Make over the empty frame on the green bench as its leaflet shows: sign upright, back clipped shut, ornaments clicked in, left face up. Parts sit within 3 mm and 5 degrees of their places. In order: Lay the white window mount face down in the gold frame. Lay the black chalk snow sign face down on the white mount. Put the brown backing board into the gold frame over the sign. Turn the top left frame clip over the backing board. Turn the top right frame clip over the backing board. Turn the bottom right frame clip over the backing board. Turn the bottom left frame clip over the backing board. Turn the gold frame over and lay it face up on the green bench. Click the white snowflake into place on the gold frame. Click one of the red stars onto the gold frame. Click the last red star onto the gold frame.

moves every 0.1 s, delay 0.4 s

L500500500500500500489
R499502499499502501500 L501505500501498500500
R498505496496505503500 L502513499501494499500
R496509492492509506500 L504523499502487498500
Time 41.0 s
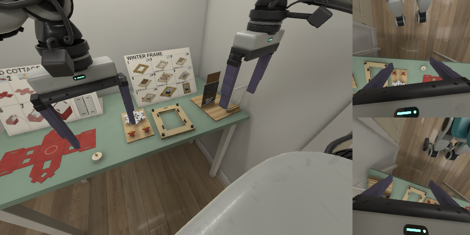C542 R548558336500600500419500441128e612508300 L456567310500600500419500441128e413512249 E464541

R494514488489514510500 L506532498504479497500
R490517484486518512500e512535502 L507535498504472495500
R486517482483519513500e511520493 L506532499505468493500
R481515481481520513500e508502487 L505525499505465492500
R477512481479521512500 L504517499504464490500
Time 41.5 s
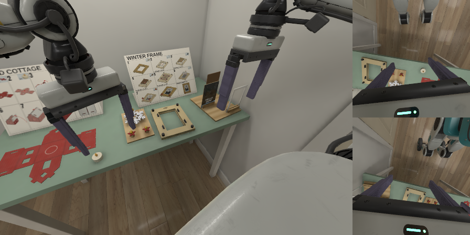C542 R547561333490599490412486454128e615516301 L457576309502600504432504426117e410515248 E464541

R473509481478520511500 L504511499503464489500
R469506482477519510500 L503508500502464488500
R466502481476517508500 L502505500500464487500
R463498480475515506500 L502504500499464485500e488502487
R461494479474514502500 L502504500499465484500e488504487
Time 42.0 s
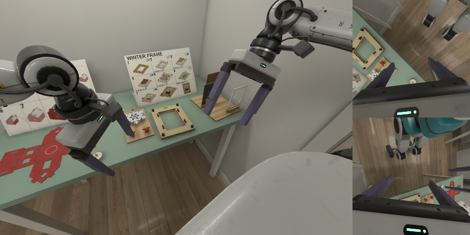C542 R537569324462587468409458495128e618520297 L460588309511598515486517402117e403520244 E464541

R460491477474512499500 L502503500498466484500
R461489475475510495500 L503504500496466483500
R462488474476508490500 L503504500495467482500
R466488474479507486500 L503504501494468481500
R469488473482506483500 L503505500493468480500
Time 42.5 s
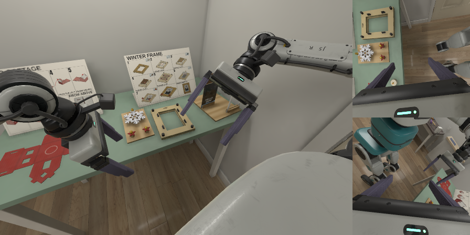C542 R517568313441561447419459542128e617526301 L461591309523594526554510416117e396523237 E464541

R474489473485506480500 L503504500493470480500
R479492474489507477500 L502504500494473482500e492508488
R485496477493508475500 L502503500495479486500e493505489
R489498480496509474500 L502502500496486490500
R493500483500511474500 L501501500498492494500
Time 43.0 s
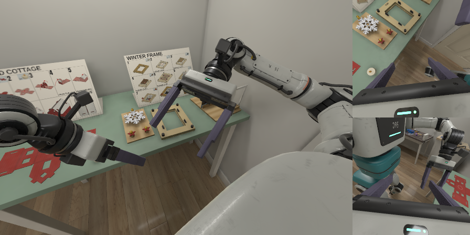C542 R497561297448552432423504563128e598555321 L463593309537586535591473469117e389530229 E464541

R496502486503512474500 L500500500
R499503490506515474500
R501504494508517475500
R504505498511519477500
R506505502513521478500
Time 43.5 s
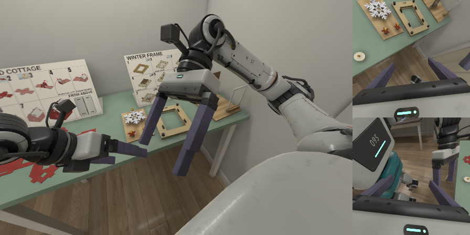C542 R491560287464568437443538573128e582554331 L464594309542581540590457493117e387532226 E464541

R508504506515523480500
R509503509518524482500
R509501511518523484500e481461499
R509500512518522487500e488454494
R508499510515518490500e495457492
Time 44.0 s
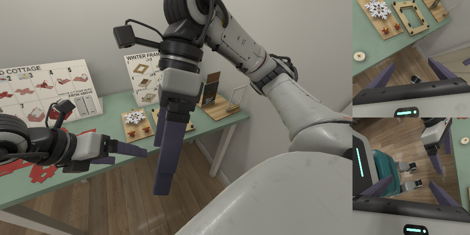C542 R493562286482591462491537593128e566541337 L464594309542581540590457493117e386532226 E464541

R506499507510513494500e498469492
R503499504505507497500e500482495
Re500493498
R500500500500500500500
R500501500500500500500
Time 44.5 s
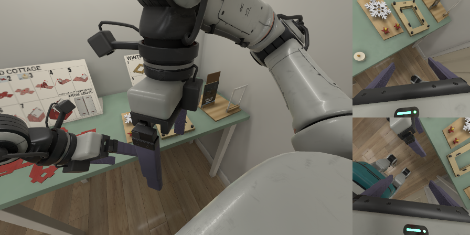C542 R498563291498600497534503594128e558519335 L464594309542581540590457493117e386532226 E464541

hold
R500500500
B504500498
B514500493
B527500486
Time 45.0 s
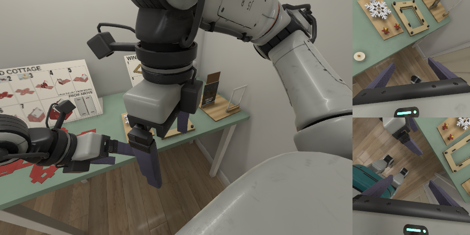C542 R498563292500600500539500592128e557515334 L464595309542581540590457493117e386532226 E464541

B539499480
B550499475
B557499472
R500500501 L500501501 B561498470
B562498469
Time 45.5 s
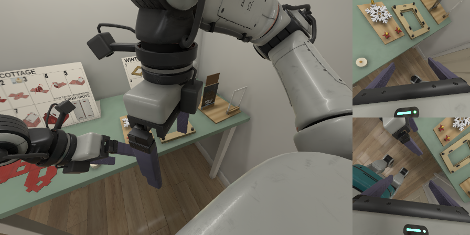C542 R498563292500600500538500592128e557515334 L464594309542581540590457493117e386532226 E464541

B560498469
B554499472
B545499477
B535499482
B523499488
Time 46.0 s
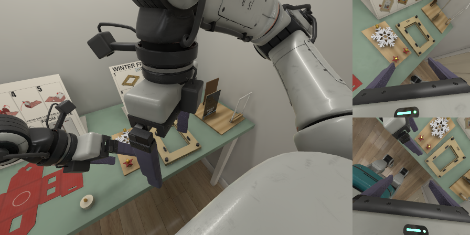C542 R498563292500600500538500592128e558515334 L464595309542581540590457493117e387532226 E464541

B510500495
B501500493
B500500482
B502500466
B505500453
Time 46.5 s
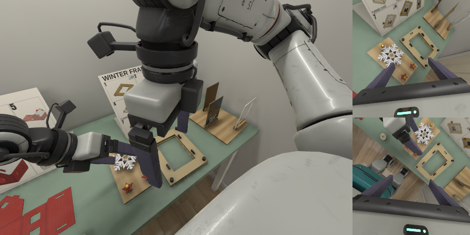C542 R498563292500600500538500592128e558515333 L464595309542582539590457493117e387532225 E464541

L500500501 B506500442
R501500500 B506500435
L501500500 B507500430
L501500500 B507500428
B507499429
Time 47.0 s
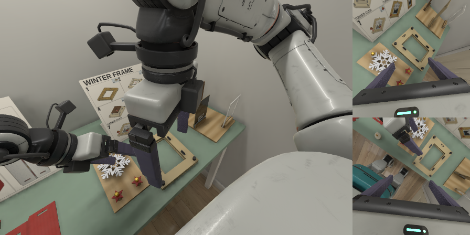C542 R498563292500600500538500592128e555515335 L464595309542581540590457493117e387532223 E464541

B506499434
B505500442
B504500453
B503500465
B502500479
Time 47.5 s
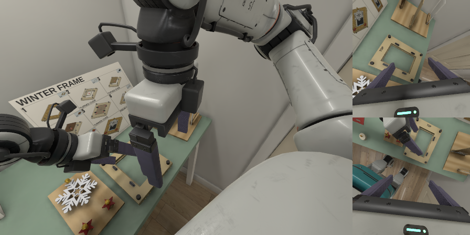C542 R499563292500600500538500592128e555515335 L464595309542582540590457493117e387532222 E464541

R499500500 L499500499
hold
R499500499
hold
hold
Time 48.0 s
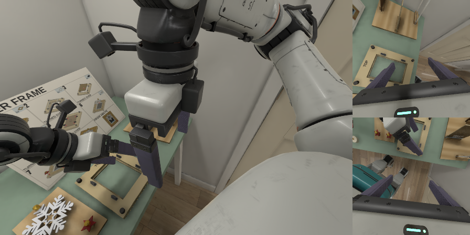C542 R498563292500600500538500592128e558515334 L464595309542582540590457493117e386532226 E464541

E504501
E524508
E554518
E584528
E601534
E599533
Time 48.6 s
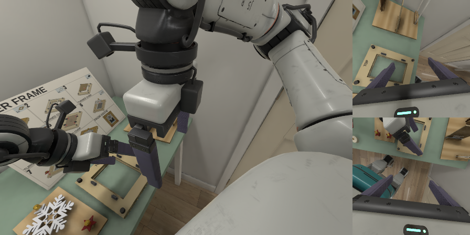C542 R498563292500600500539500592128e558515334 L464595309542581540590457493117e386532226 E464541

E576525
hold
hold
hold
hold
